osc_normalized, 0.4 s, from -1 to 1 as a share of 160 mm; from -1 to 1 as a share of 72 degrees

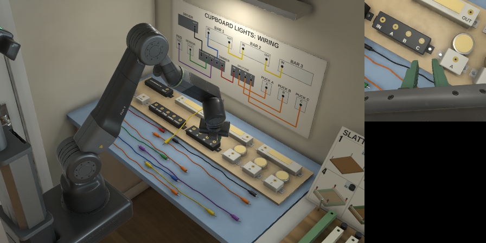R 594 -134 114, 38 24 -89, 53 -85 0, 24. Camera -469 -954 1233, 57 54 -61, 69 -72 1

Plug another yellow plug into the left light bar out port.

[-0.264, 0.391, -0.082, -0.150, 0.312, -0.124, 0.62]
